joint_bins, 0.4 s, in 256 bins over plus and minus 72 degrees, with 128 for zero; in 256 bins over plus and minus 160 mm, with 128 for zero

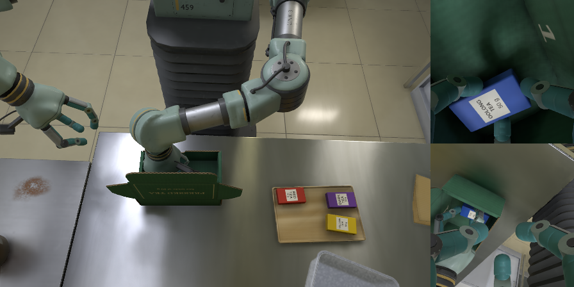R joints 96 60 -84 102 -98 100 13, 475 -256 195, 0 42 -91, -100 0 0, 32, tips 0 -24 147, 21 12 147, -21 12 147. L joints 89 0 -98 75 -123 97 50, 524 -76 41, 7 0 -100, 100 7 7, 43, tips 0 29 146, 26 -15 146, -27 -15 146. Torso joints 358. Base. Camera 791 48 789, -45 0 -89, -4 100 2

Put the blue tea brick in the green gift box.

128 128 128 128 128 128 128 58 128 128 128 128 128 128 128 128 128 126 128 127 127 127 127 128 52 128 128 128 128 128 128 128 128 128 128 128 128 128
